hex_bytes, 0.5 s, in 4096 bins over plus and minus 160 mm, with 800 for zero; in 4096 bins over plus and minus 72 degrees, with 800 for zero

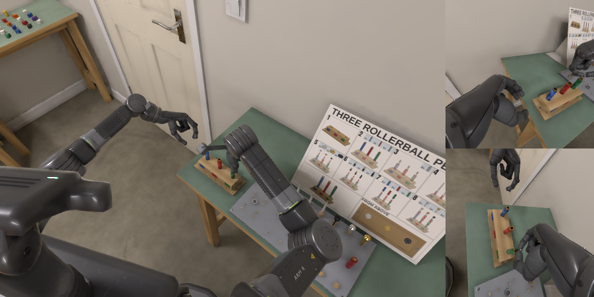R -3 785 523, 2 98 -20, -11 20 97, 0, tips 17 35 106, 19 53 108, 7 44 70, -10 40 63, -21 40 57. L -162 809 672, 43 74 -51, -76 -1 -65, 30, tips 15 -25 124, 23 -69 125, 6 -69 125, -10 -40 66, -21 -39 60. Base. Camera 868, -4 79 61, 100 5 0

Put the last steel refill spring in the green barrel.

8078128397F880F80BFEB800800800800800800800800800800800800800800800800800800800800800AF6800800800800800800800800800800800800800800800800800800
